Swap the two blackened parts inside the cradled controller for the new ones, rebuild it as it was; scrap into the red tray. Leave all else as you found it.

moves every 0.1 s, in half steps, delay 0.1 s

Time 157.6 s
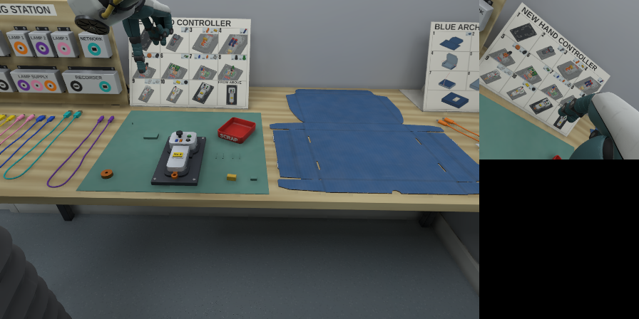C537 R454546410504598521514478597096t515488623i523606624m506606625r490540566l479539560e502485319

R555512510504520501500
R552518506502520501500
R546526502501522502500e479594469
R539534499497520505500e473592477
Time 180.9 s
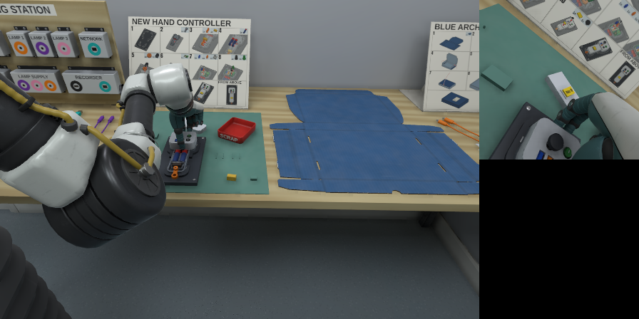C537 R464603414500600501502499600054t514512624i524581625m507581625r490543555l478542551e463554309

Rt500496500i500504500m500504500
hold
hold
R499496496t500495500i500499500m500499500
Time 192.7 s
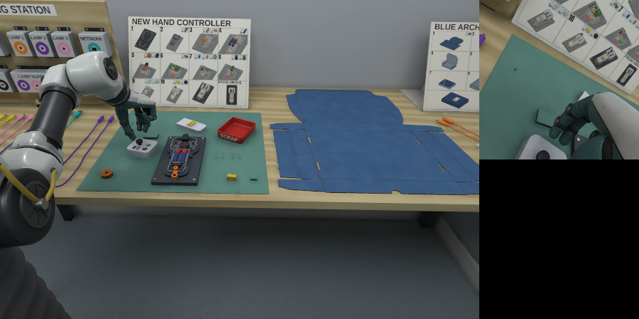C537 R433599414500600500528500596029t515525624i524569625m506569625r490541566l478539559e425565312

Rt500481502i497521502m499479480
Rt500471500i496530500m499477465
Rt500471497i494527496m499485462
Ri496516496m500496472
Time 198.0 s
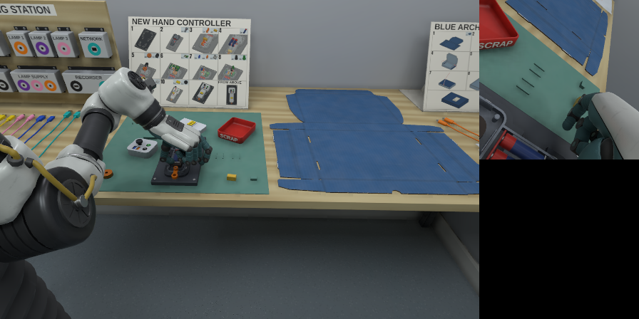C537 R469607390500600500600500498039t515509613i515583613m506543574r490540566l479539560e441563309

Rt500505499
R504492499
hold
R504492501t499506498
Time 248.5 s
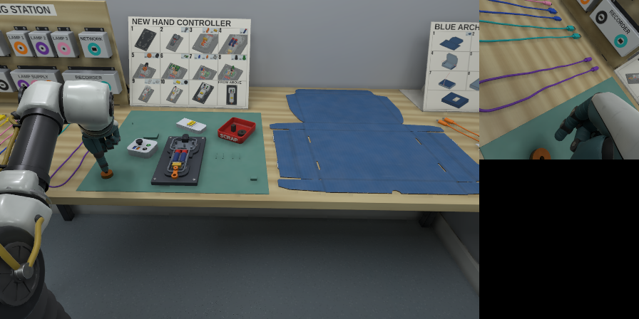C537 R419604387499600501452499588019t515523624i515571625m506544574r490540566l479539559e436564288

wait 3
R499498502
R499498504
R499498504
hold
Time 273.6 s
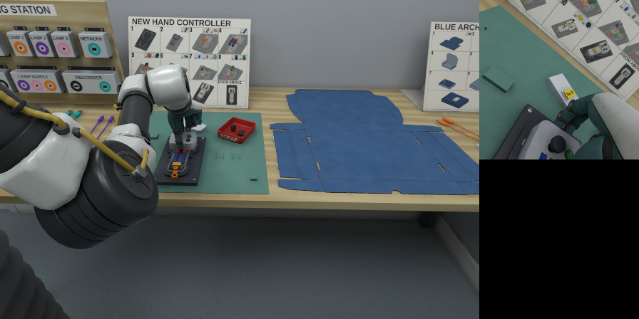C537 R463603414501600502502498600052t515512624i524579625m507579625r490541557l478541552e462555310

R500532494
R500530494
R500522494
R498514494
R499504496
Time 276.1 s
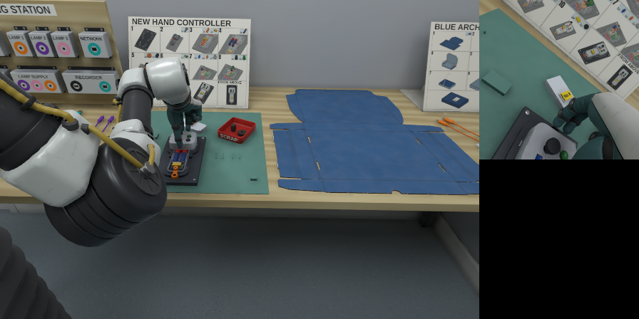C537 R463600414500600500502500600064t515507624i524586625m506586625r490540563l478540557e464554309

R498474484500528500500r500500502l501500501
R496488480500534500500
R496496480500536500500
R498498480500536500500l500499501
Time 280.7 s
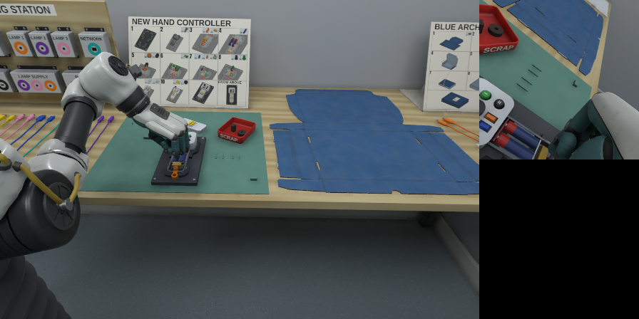C537 R462599389500600500600500498000t523545583i517551625m506544575r490539570l478539563e435564310

R498512501t499499498
R498520499
R497522497
R498520494t499501499i500502501
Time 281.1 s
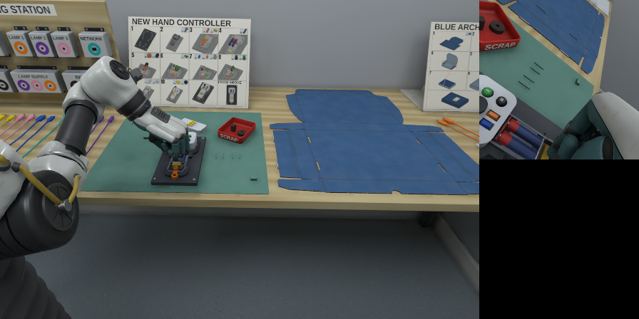C537 R462602389500600500600500498000t522543581i518546624m506544575r490540566l478539560e434565310

R498520492i500502501
R496522493i500502501
R495528491i499503501
R493530491i499504501
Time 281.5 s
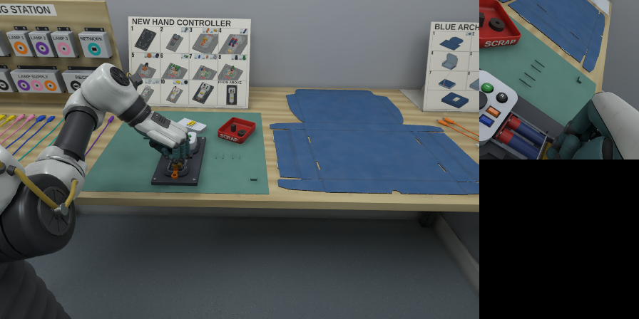C537 R463604389501600502600499498000t521544580i518544623m506544575r490540566l478538560e434565308

hold
Ri499504502
Ri498509503
Ri498508503
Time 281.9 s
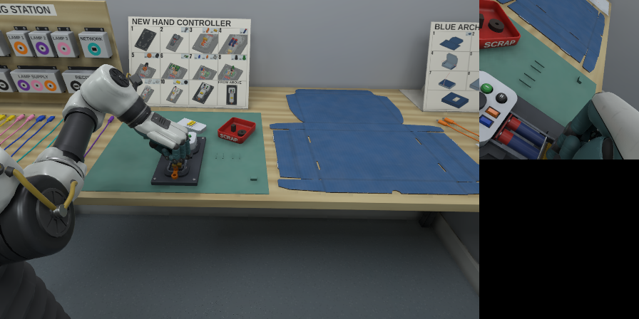C537 R463604389501600503600499498000t521543580i518544623m506544575r490540566l478538560e434565308

hold
Ri498509503
R494524493
R495516495
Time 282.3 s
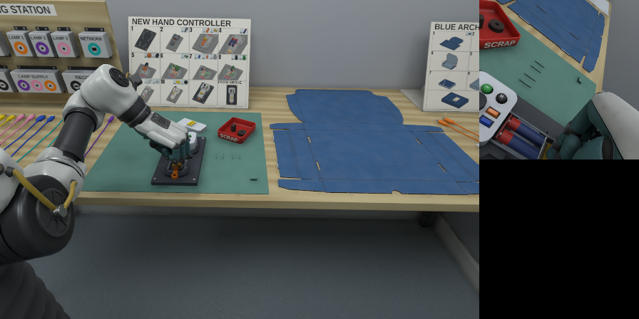C537 R463604389501600503600499498000t521544580i518544623m506544575r490540566l478538560e435565308

R495504497i498510503
R496486499i498511503
R498474499
R499468498i499502501
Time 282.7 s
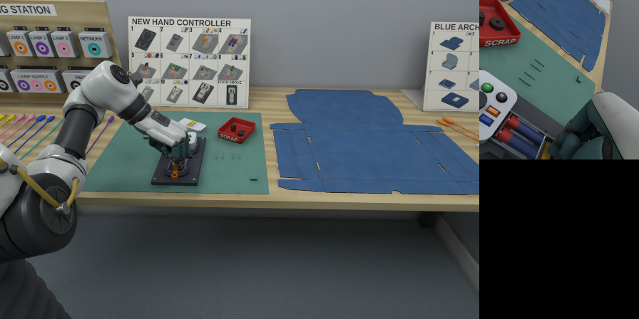C537 R462602389500600501600500498000t521544580i517551626m506544575r490540566l478539560e435565309

R499474496i500498499
Ri501496499
hold
hold
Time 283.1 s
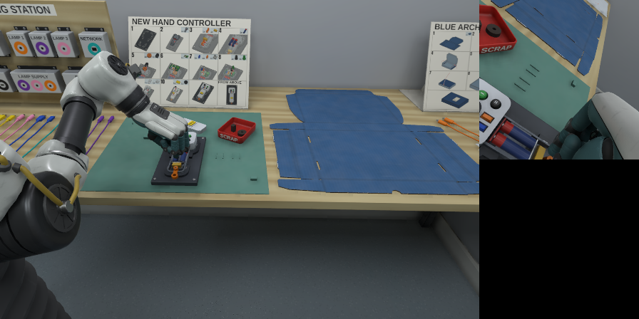C537 R462599388500600501600500498000t521544580i517549625m506544575r490540566l478538560e435565309

hold
hold
hold
R498498501
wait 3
Rt500500502i499502501
Rt499499516i499515504m499500510
Rt497483537i501530505m499510531
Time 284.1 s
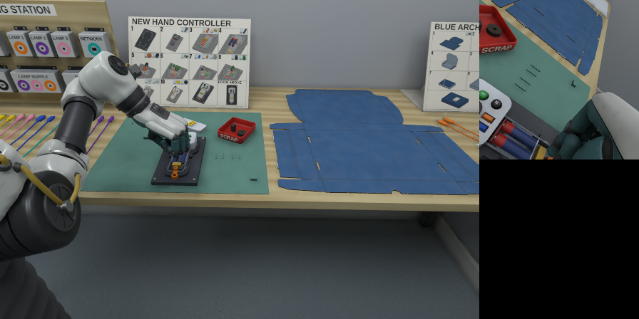C537 R462599389500600500600500498000t521544581i517549625m506544575r490540566l478538560e435564309

Rt495455541i504546501m499538546
Rt495450527i506544497m501554539l501500500
Rt497460507i503526497m501550519
Rt499481498i504516496m501528503
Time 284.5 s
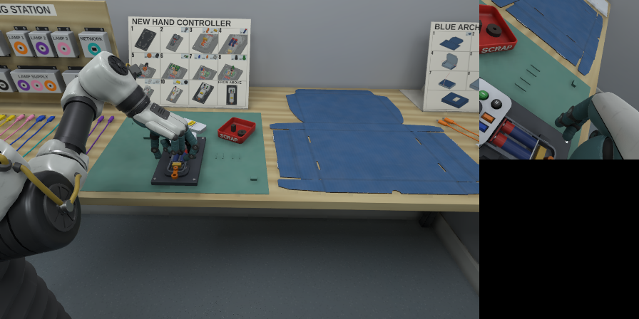C537 R462599389500600500600500498076t516500626i521596627m506586625r490540566l478539560e435564309

Rm501513499
Rt500497499m500505499
hold
Rm500501500
R498492501t500515501i500490501m500489500
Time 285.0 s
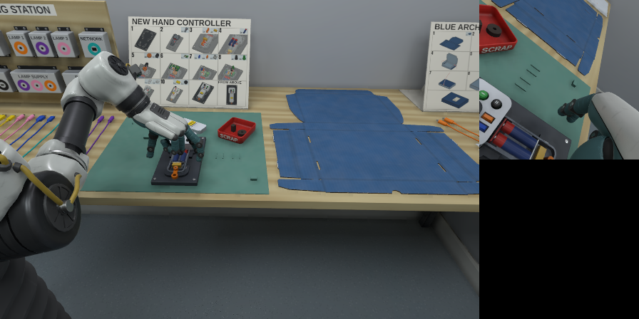C537 R462599389500600500600500498096t515488623i524606624m506606625r490540566l479538560e435564309

R498482501t500516501i500488501m500487500
R500472506500496500500t500514500i500487500m500488500
R500468521500490500500i500489500m500488500
R500472537499480498500t500506500i500495500m500495500
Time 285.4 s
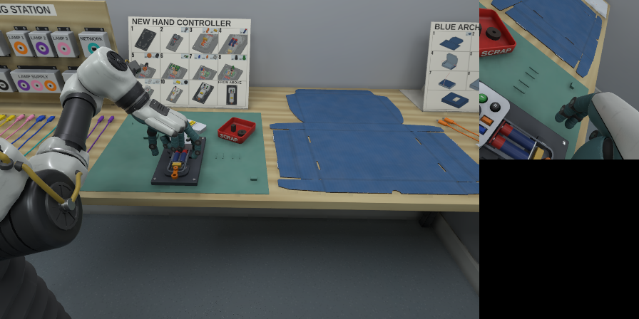C537 R463596389500600500600500500075t515503624i524593625m506594625r490540566l479538560e436564310

R501484556499470498500i500495500m500495500
R502494566500464500500t500506501i500499500m500499500
R503496570500462500500t500514500i499494500m500494500r500500498l500501498
R503496570500462500500t500503500i500498500m500498500r500499500l500501500
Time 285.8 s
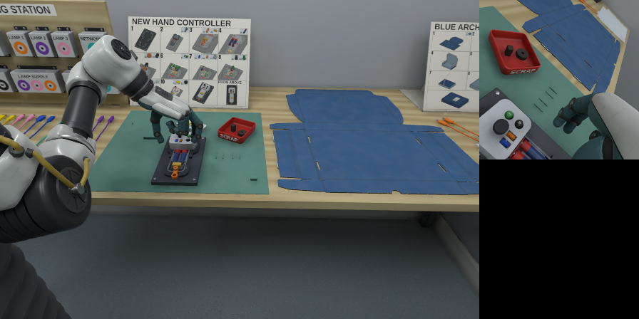C537 R463593400500600500598500519062t515509624i524586625m506587625r490540566l479538560e437563316

R501496570500462500500t500496500i500499500r500500501
R502498572502462499500r500500501
R503496570502462499500
R503496568502462499500
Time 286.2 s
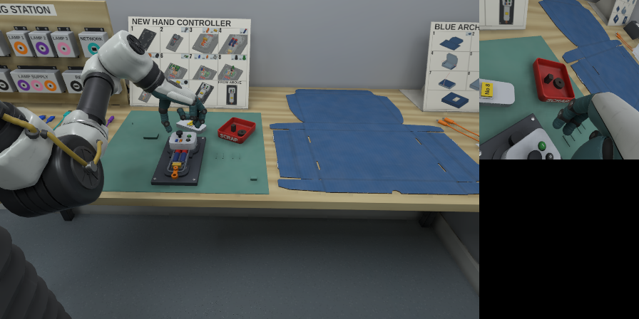C537 R464593415500600499589500545059t515511625i524584625m506585625r490540566l478539560e438561325

R503496570502462499500
R503496570502462499500
R503496570502460499500
R501498564500464500500
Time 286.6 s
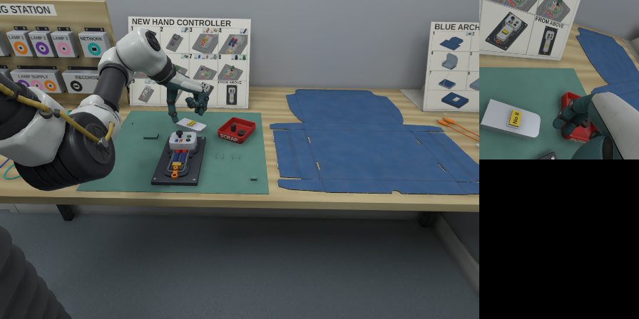C537 R465593430500600500573500568060t515509625i524584625m506585625r490540566l478539560e440557334

R502502558500468500500
R500514546502474499500
R499536527502484499500
R498546509502492501500
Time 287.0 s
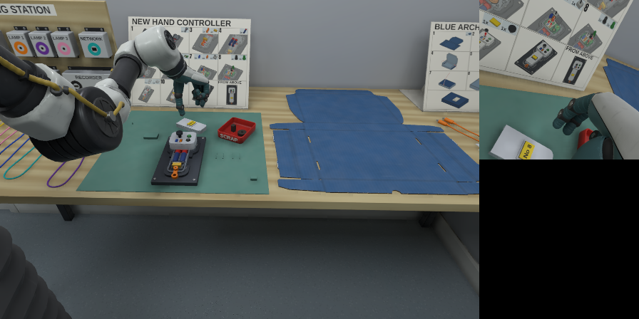C537 R466594443501600499555500584060t515509625i524584625m506585625r490540566l478539560e441552343

R498540501
R499522498
hold
R497498497
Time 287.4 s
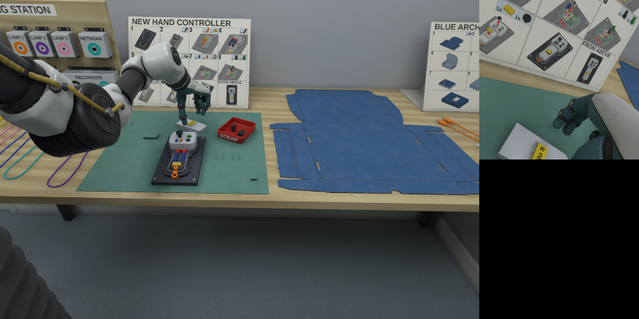C537 R466603444500600500552500586060t515509625i524584625m506585625r490540566l478539560e439551344

R497498497
hold
R498498499
R492502502
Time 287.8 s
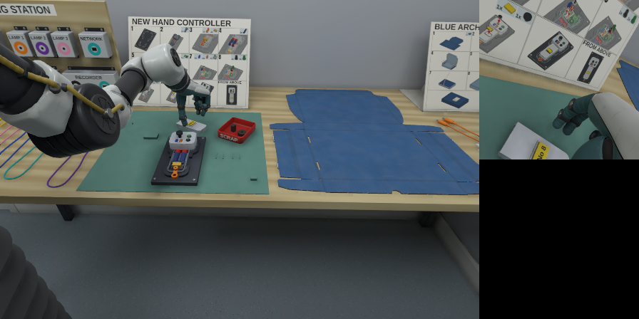C537 R466603444500600500552500586060t515509625i524584625m506585625r490540566l478539560e439551344

R488510503
R490520503
R494524500
R498520499
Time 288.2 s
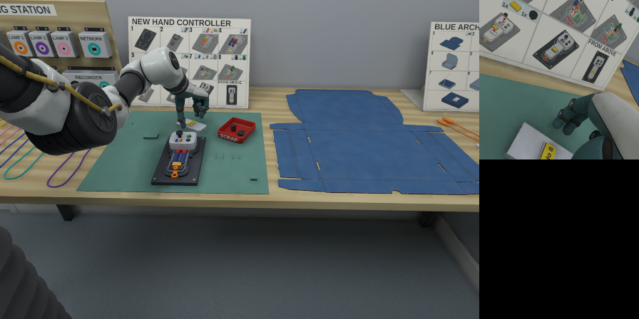C537 R464606445500600500552500586060t515509625i524584625m506585625r490540566l478539560e438551345

R498514499
hold
hold
hold
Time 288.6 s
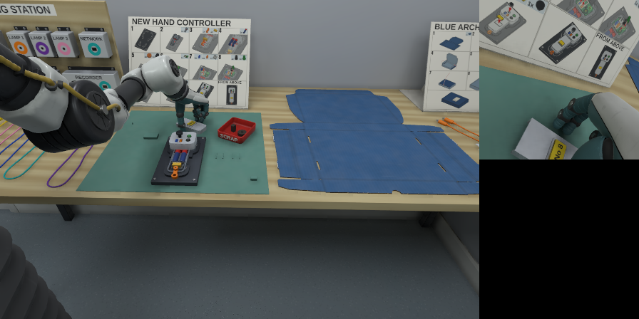C537 R464610445500600500552500586060t515509625i524584625m506585625r490540566l478539560e437551346

hold
hold
R501494496
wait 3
Rt500510500i500490500m500489500
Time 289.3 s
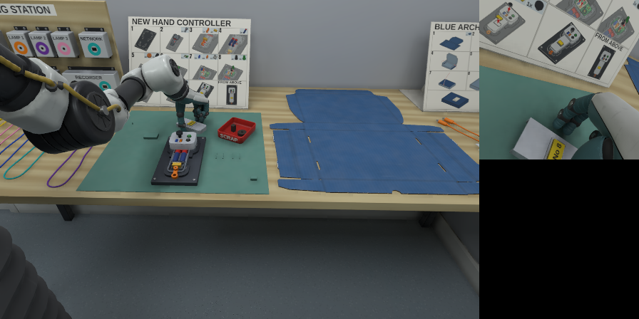C537 R464610445500600500552500586060t515509625i524584625m506585625r490540566l478539560e437551345

Rt500512500i500488500m500488500
Rt500512500i500488500m500488500
Rt500510500i500488500m500488500
Rt500499500i500499500m500499500
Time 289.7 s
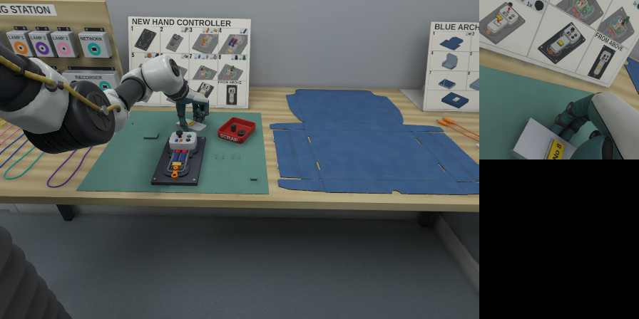C537 R464610445500600500552500586039t515519625i524573626m506573626r490540566l478539560e437551345

Rt501512497i499495498m500496498r500500499l501500499
Rt502528492i498489496m500491495r500500497l501500497
Rt503538487i498483495m499484494
R497494497t503535488i498482495m499484494r500500497l501500497
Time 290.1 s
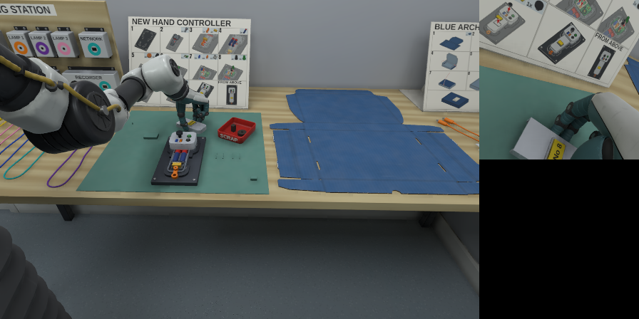C537 R464610445500600500552500586036t515521624i524572625m506572625r490540564l479540558e437551345

R497488497t503536488i498480495m499481494r500500497l500500498
R499478498l500500498
R499466498t504536487m500482494r500500497l500500498
R499464498
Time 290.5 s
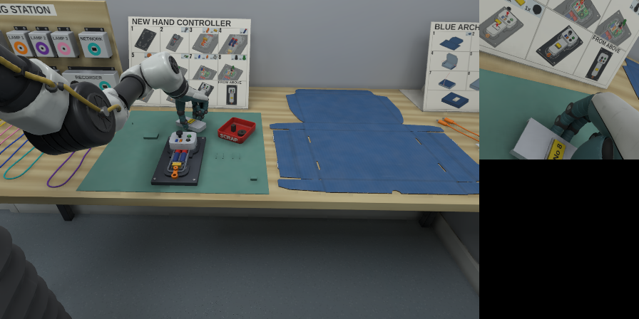C537 R464607445500600500552500586035t515521624i523571625m506571625r490540561l479540555e437551345

R498470499r500501497l500501498
R498482499
R498488499r500501498l500501498
R499494498
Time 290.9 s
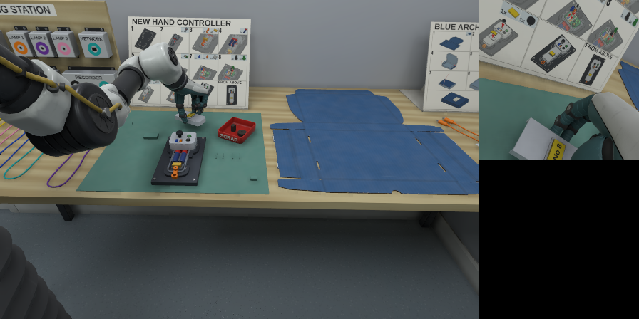C537 R464603445500600500552500586035t515521624i524571625m506571625r490541558l478541553e438551344

Rr499501499l500501498
hold
R498490499
R498480499r500501499
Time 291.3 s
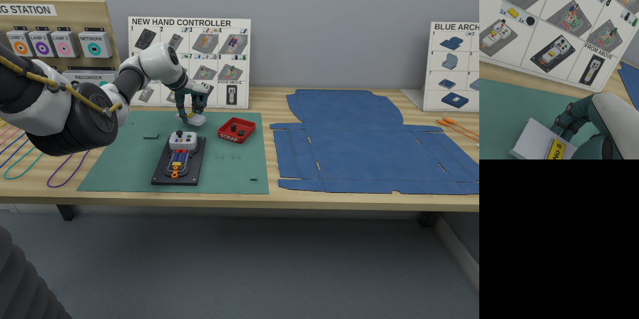C537 R464603445500600500552500586035t515521624i524571625m506571625r490542557l478542551e438551344

R498468494
R499454488499504498500
R497454476500512500500
R497470459500524500500
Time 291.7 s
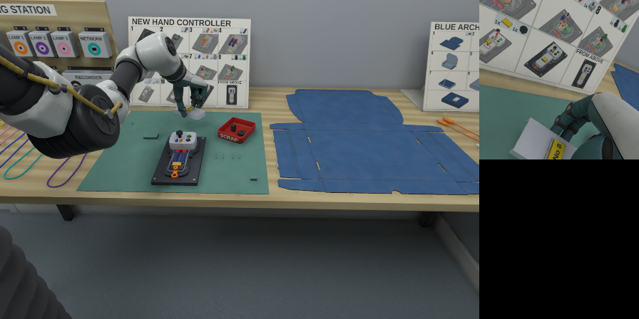C537 R464596444501600500554499584035t515521624i524571625m506571625r490542556l478542551e439552343

R499488444500532500500
R497496437500536500500
R496496435498538501500
R496498435498538501500
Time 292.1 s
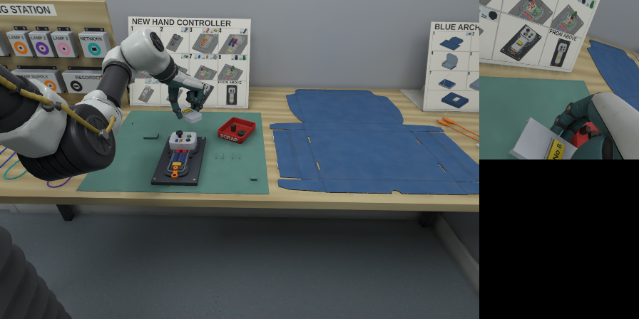C537 R464594432500600500572500570035t515521624i524571625m507571625r490542556l478542551e439556336

R499496436499538498500
R497498432499538498500
R496496433498538501500
R498498434498538501500
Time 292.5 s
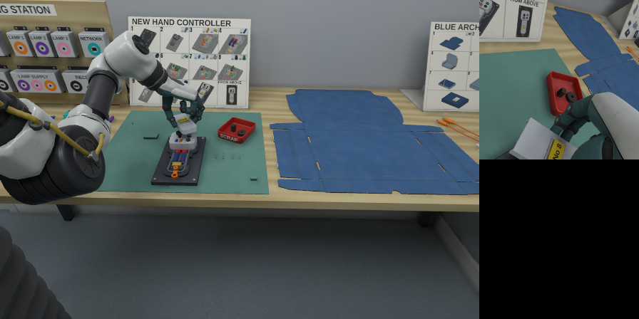C537 R464594418501600500588499547035t515521624i524571625m507571625r490542556l478542551e437560328

R498498434498538501500
R497498437500536500500
R497496437500538500500
R497498437498538501500
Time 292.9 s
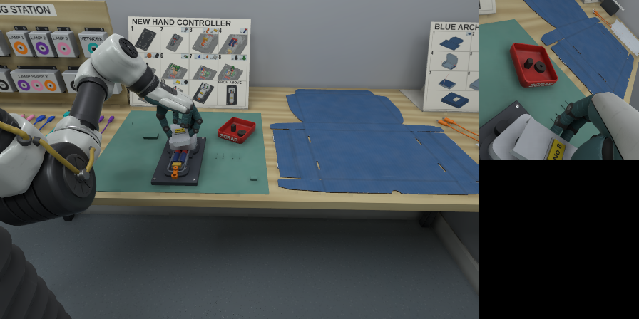C537 R463594405500600500598500521035t515521624i524571625m507571625r490542556l478542551e436562321

R497504445498532501500
R497520459498522501500
R499530475498514499500
R499532488
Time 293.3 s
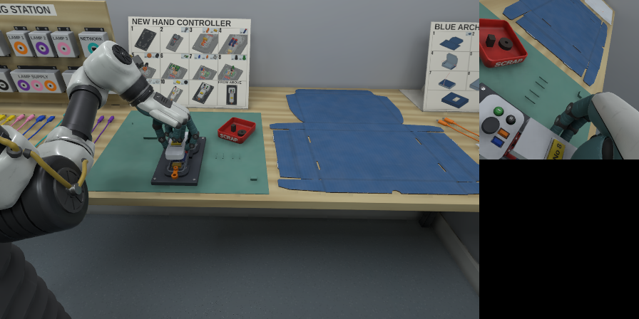C537 R463597394500600500600500500035t515521624i524571625m507571625r490542556l478542551e435563316

R497522497500502500500
hold
R498500501
hold
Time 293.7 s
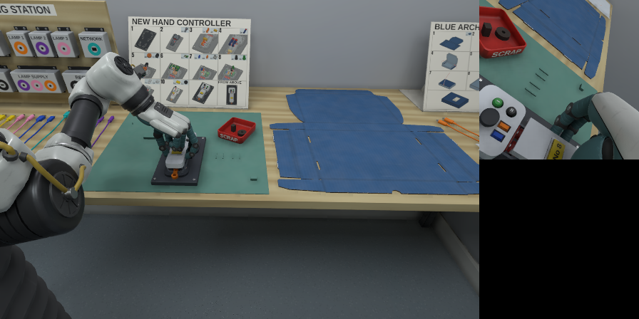C537 R463601394500600499600500498035t515521624i524571625m507571625r490542556l478542551e434564314

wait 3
R498496501
hold
R498498501
R498498501
hold
hold
R499502502
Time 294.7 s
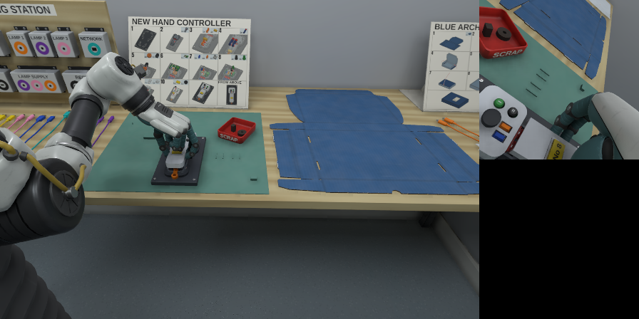C537 R463601394500600499600500498035t515521624i524571625m507571625r490542556l478542551e434564315

R498508507
R498512507
R499512502
hold
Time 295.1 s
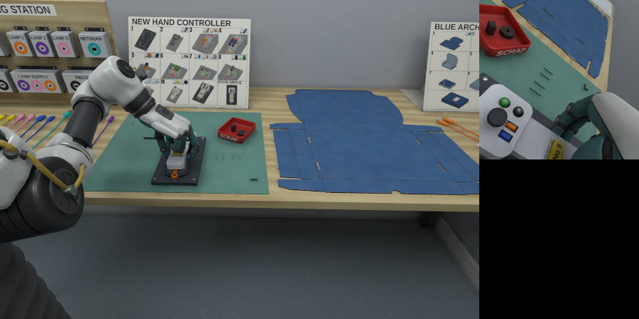C537 R463603395500600499600500498035t515521624i524571625m507571625r490542556l478542551e434564316

hold
R498498499
hold
hold
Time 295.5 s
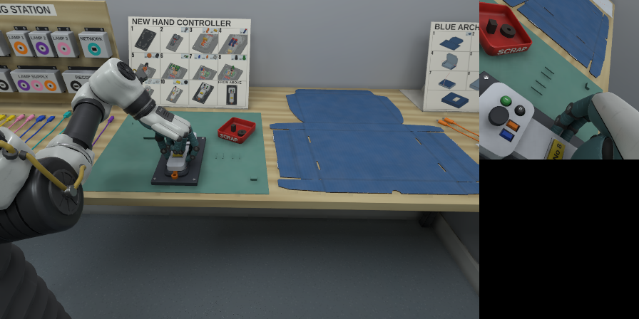C537 R463604395500600499600500498035t515521624i524571625m507571625r490542556l478542551e434564315

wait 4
R498504499t504537486i498480494m499481493r500501500
R498508499t504538485
R498512499
R498516499
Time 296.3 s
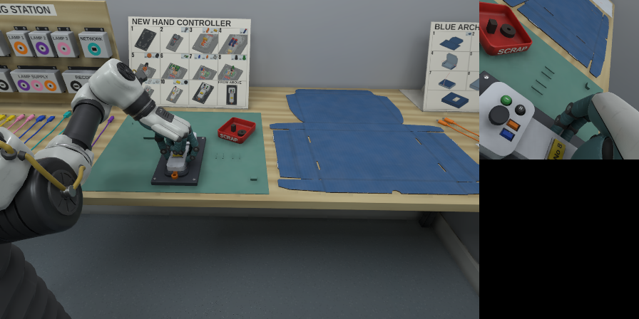C537 R463604395500600500600500498035t515521624i524571625m506571625r490543556l478542551e434564315

R496522499
R495526497
R495530497
R495532497
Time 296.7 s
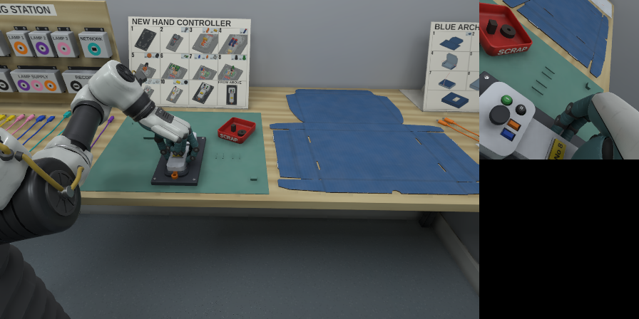C537 R463605395501600501600499498035t515521624i524571625m506571625r490543556l478542551e434564315

hold
hold
R495522497
R495514497
R497506497
